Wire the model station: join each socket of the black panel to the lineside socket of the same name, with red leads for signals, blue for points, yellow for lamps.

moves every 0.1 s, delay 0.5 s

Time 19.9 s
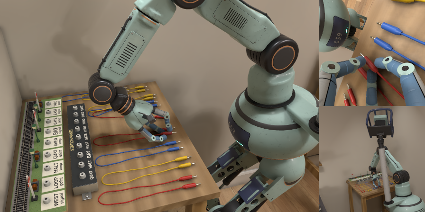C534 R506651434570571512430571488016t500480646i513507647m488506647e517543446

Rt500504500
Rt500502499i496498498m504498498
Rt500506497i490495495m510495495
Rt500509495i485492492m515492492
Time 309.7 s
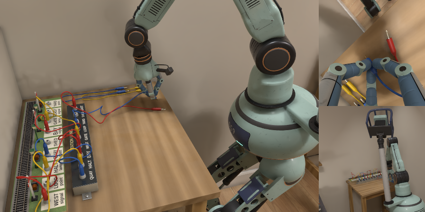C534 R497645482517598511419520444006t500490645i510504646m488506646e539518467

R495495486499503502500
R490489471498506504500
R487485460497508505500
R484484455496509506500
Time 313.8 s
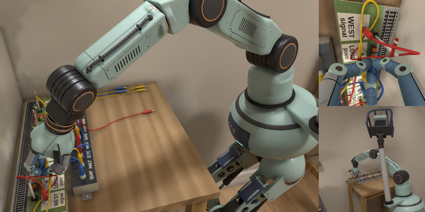C534 R433634376457590503411457514006t500490645i510504646m488506645e524548424

hold
R500502500
R500503499
hold
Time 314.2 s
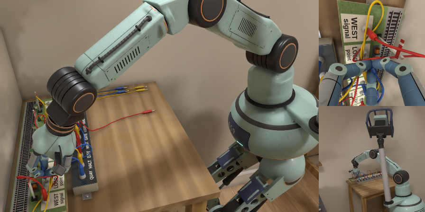C534 R434636376458591503410458514006t500490645i510504646m488506645e524548424

hold
hold
R500502500
R500504500
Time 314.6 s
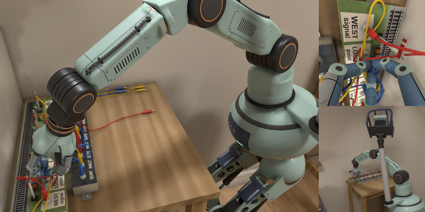C534 R434636377459591503410459514006t500490645i510504646m488506645e524548424

R500506500
R500507500
hold
hold
hold
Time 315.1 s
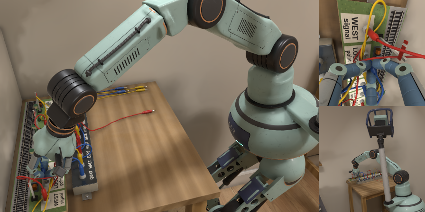C534 R434637377458591503410459514006t500490645i509504646m488506645e523549424

R500501500t500506497i488495494m511494494
R500500500500501499500t500501499i495498497m506497497
R499496500500504494500t500495501i502503500m500501500
R498491501499507488500t500493502i505504501m497503501
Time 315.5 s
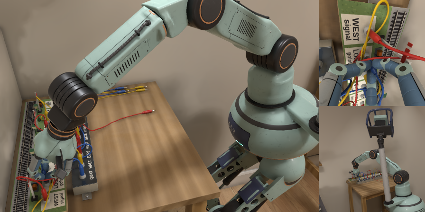C534 R434639377458591503410458514006t500491645i510504646m488506645e523549424

R497488501498508486500t500493502i504505501
R498490501498508486500t500496501m497503501
R499495500499505491500t500499500i501501500
R500498500m500500501
hold
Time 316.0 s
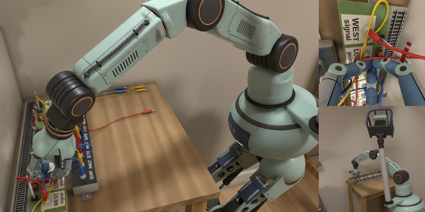C534 R434638377462592504409462517008t500489645i511504646m488506646e522551424

Rm501500500
Rt500505500i496498500m505497499
Rm506497499
Rt500505500i496498500
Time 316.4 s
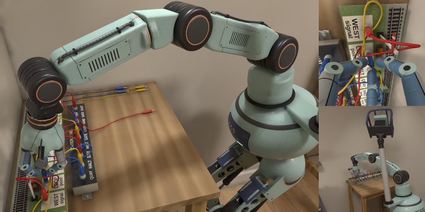C534 R433634377480598505406480527018t500483647i514509647m485509646e517562422

Rt500501500i499499500m501499500
Rt500510495i487492492m513493492
Rt500502500i498498500m501499500
Rt500509495i488493493m511493493
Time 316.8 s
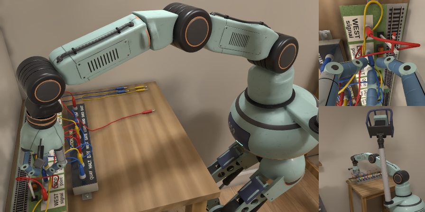C534 R433634377480598505406480527016t500484647i514508646m486508647e517562422

Rt500503499i494498498m505498498
hold
Ri495498497
hold
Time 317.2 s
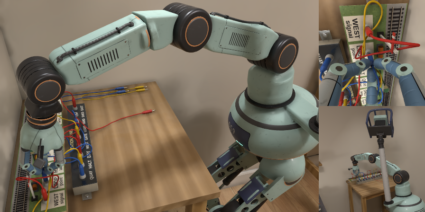C534 R433634377480598505406480527004t500490646i509505646m492505645e517562423

R500503500
R500506500
R500509500
R500511500
R500512500
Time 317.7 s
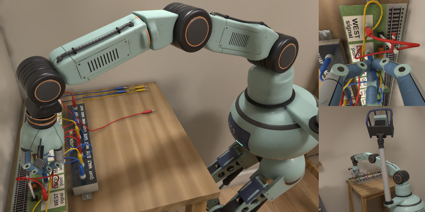C534 R433634377480598505406480527001t500492645i508504646m493504645e517562423

R500513500
R500514500m505497498
R500516500
R500516500
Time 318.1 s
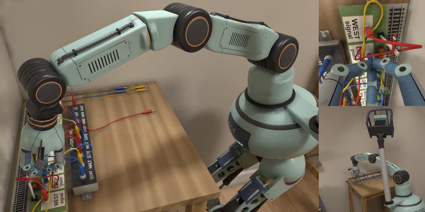C534 R433635377480598505406479527000t500493645i508504645m493504645e517562422

hold
Rt500502499i492495496m508496496
Rt500503499i490495496m510496495
R499511500m510495495
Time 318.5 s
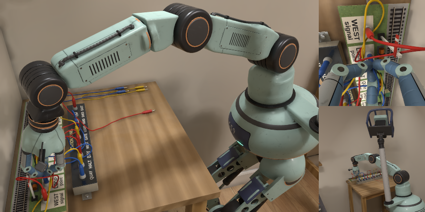C534 R433636377479598505406479527000t500493644i508505645m493504645e517562422

R500506500t500501500i493496497m507497497
R500500500t500495501i499500499m500501499
R500493500t500491503i503502501m496503501
R499487500t500491502i504503501m496504501
R499489500m495504501
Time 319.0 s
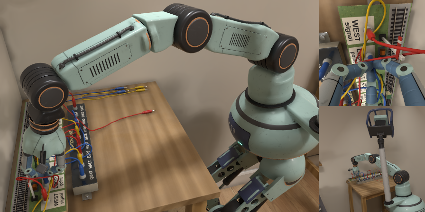C534 R434637377479598505406479527002t500494644i510505645m491504646e517563422

Rt500498500m498502500
R500500500m499501500
hold
Rt500489500i501501500m499501500
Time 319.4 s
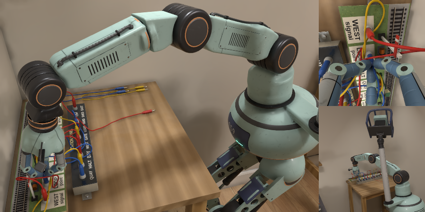C534 R433635377480598505406480527008t500488646i511506646m490505646e517562422

Rt500482500
hold
hold
hold
hold
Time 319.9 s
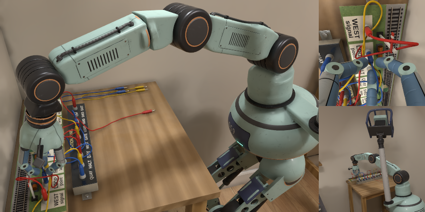C534 R433633377480598505406480527016t500484646i514508647m487508646e517562422

hold
hold
hold
hold
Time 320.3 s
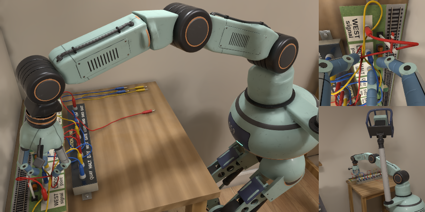C534 R433633377480598505406480527028t500467647i515509647m486508646e517562422

R499484501
R500469505
R509468519500499500500
R520477533500497499500
R526487541500494497500
R529494543500491496500
R530499544500490496500
R531501544500490496500
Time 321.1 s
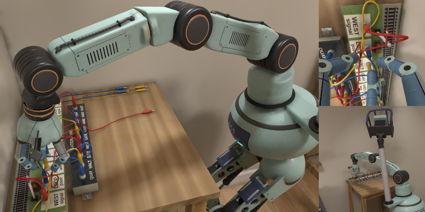C534 R433627377480598505406480527029t500466647i515509647m486508646e517560423

R530502543500491495500
R529503544500490495500
R529506544500490495500
R529509544500490496500
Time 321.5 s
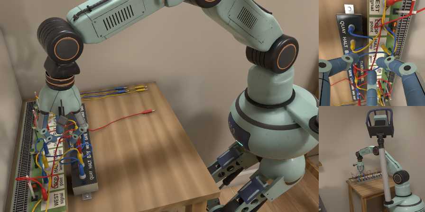C534 R443620394482598503403482519029t500466647i515509647m486509646e526537435

R528512542501490496500
R527515542501490495500
R527517542501491495500
R526517541501491496500
